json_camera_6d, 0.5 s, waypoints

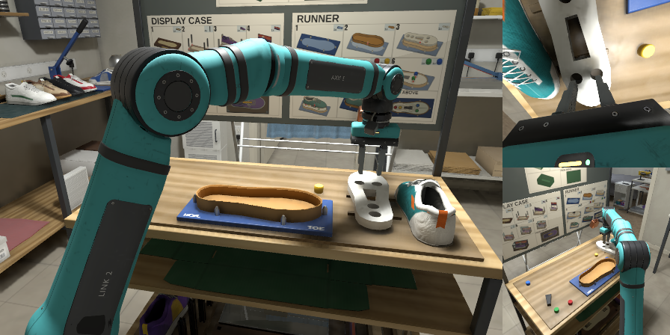R 309 5 920, 1 93 36, -98 -7 20, 34. Camera 423, -1 -93 -37
{"arm": {"position": [0.309, 0.005, 0.920], "rotation": [-0.212, 0.359, -0.909, -0.977, -0.068, 0.201], "gripper": 0.034}}

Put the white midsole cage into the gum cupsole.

{"arm": {"position": [0.310, 0.045, 0.937], "rotation": [-0.213, 0.360, -0.908, -0.977, -0.067, 0.203], "gripper": 0.034}}
